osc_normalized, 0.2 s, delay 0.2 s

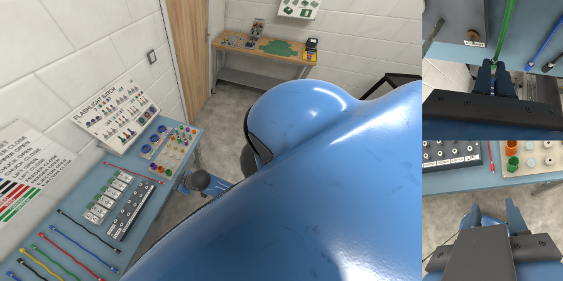R 342 -93 1034, 52 24 -82, 42 -91 0, 45. L 248 600 904, -53 -8 -84, 23 -97 -5, 12. Base. Head -46 56. Camera 80 -51 1732, 39 -40 -83, -72 -69 0

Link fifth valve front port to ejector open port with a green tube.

[0.000, 0.000, 0.000, 0.000, 0.000, 0.000, 0.04, -0.007, 0.020, 0.072, 0.119, -0.064, -0.169, 0.99, 0.000, 0.000, 0.000, 0.000, 0.000]
